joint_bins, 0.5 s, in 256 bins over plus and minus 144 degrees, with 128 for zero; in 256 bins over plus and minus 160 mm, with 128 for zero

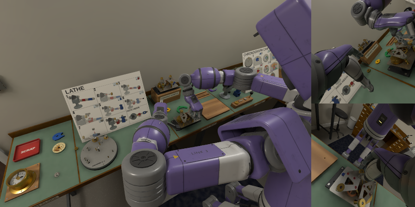R joints 106 -5 -94 54 115 -105 -125, 436 64 77, 0 0 -100, -100 -10 0, 13, tips 15 33 124, 24 60 126, 6 61 126, -10 40 66. L joints -30 100 27 122 -7 -10 89, 493 247 120, 41 -20 -89, -75 48 -45, 96, tips 15 12 123, 24 -105 124, 6 -106 125, -10 -40 66. Torso joints 445. Base. Camera 0 539 713, 66 -34 -67, -45 -89 0

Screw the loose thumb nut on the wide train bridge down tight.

128 129 129 129 129 130 132 0 130 140 123 126 123 126 127 123 125 128 128 125 128 128 128 128 128 128 128 255 128 128 128 128 128 128 128 128 128 128 128 128 128 128 128 128
